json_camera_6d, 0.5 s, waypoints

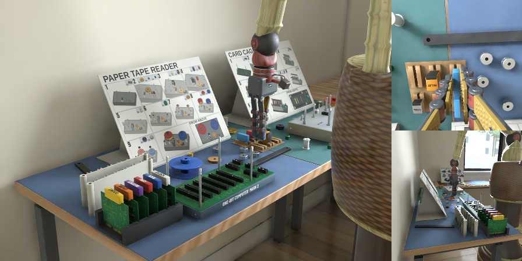R 205 0 1485, 0 95 32, -69 23 -69, 11. Base. Camera 538, -1 -95 -32
{"arm": {"position": [0.205, 0.000, 1.485], "rotation": [0.728, 0.224, -0.648, -0.686, 0.232, -0.690], "gripper": 0.011}, "base": [0.000, 0.000, 0.000]}

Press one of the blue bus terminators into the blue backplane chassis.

{"arm": {"position": [0.147, -0.036, 1.339], "rotation": [0.728, 0.221, -0.649, -0.686, 0.232, -0.690], "gripper": 0.000}, "base": [0.000, 0.000, 0.000]}
